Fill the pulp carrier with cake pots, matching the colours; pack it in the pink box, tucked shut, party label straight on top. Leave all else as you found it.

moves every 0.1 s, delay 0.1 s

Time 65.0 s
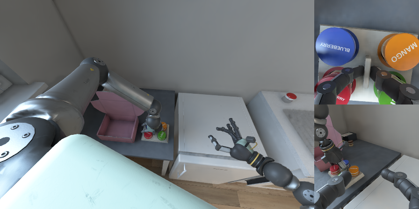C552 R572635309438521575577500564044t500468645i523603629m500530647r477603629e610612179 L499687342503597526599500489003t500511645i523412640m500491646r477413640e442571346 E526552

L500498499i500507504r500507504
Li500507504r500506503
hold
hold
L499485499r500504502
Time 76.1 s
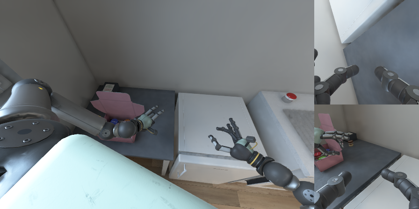C552 R572635309438521575577500564044t500468645i523603629m500530647r477603629e610612180 L498657343550564558458577452023t500521645i523421645m500481647r477420644e394576323 E526552

L499499500e492509488
Le491510486
L499499499e493509487
Le493509487
Le494510487
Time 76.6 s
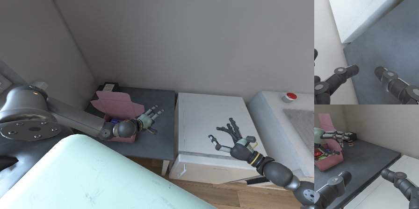C552 R572634309438521575577500564044t500468645i523603629m500530647r477603629e610612180 L498657343550564557458576452023t500521645i523421645m500481647r477420644e390581317 E526552

Le494510487
Le495510487
Le495509487
Le495510486
Le496511485
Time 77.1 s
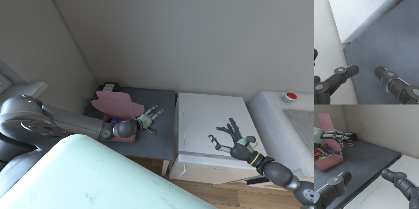C552 R572634309438521575577500564044t500468645i523603629m500530647r477603629e610612180 L498657343551564557458577451023t500521645i523421645m500481647r477420644e387586309 E526552

Le496511485
Le496511484
Le497512483
Le497512482
L499500499e498514480
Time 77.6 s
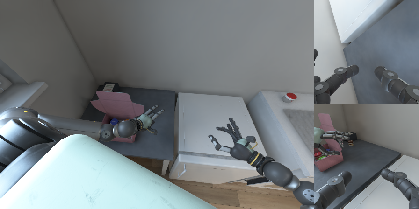C552 R572635309438521575577500564044t500468645i523603629m500530647r477603629e610612180 L499657343551564557458577451023t500521645i523421645m500481647r477420644e384592300 E526552

Le498515478
Le499516476
Le501517474
L499499499e502518472
Le504519470
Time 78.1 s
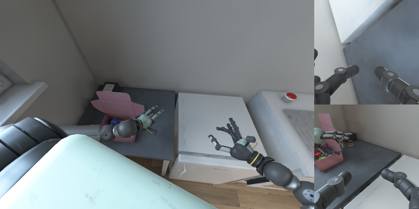C552 R572635309438521575577500564044t500468645i523603629m500530647r477603629e610612180 L499657343551564557458577451023t500521645i523421645m500481647r477420644e384600287 E526552

Le507521468
Le510522465
L499500499e513522464
Le516522463
Le520523462
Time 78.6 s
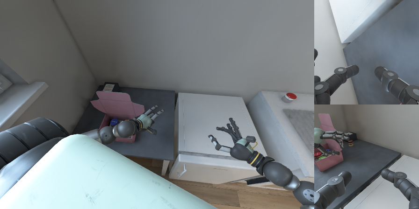C552 R572635309438521575577500564044t500468645i523603629m500530647r477603629e610612180 L498657344551564557458577452023t500521645i523421645m500481647r477420644e389612268 E526552

L499500499500499501500e523522462
Le521517470
L499499499500500500500
hold
hold
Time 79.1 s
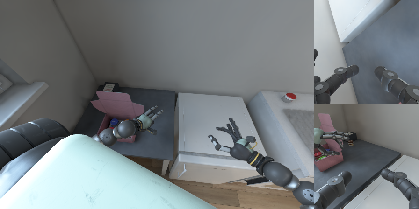C552 R572635310438521575577500564044t500468645i523603629m500530647r477603629e610612181 L498657344550564558458577452023t500521645i523421645m500481647r477420644e396618257 E526552

hold
hold
Re508493500
Re519483500
R499499500e524476501
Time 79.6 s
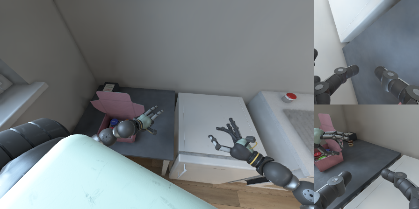C552 R572635310438521575577500564044t500468645i523603629m500530647r477603629e614609180 L498657344550564558458577451023t500521645i523421645m500481647r477420644e396618257 E526552

Re524474503
Re523474505
Re521475506
Re518478507
Re517479508
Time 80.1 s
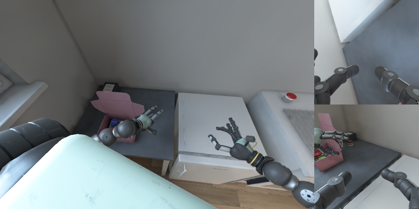C552 R572635310438521575577500564044t500468645i523603629m500530647r477603629e626595183 L498657344550564558458577451023t500521645i523421645m500481647r477420644e396618257 E526552

R498499499e515480509
Re513481510
Re511483510
Re510485510
Re509486510
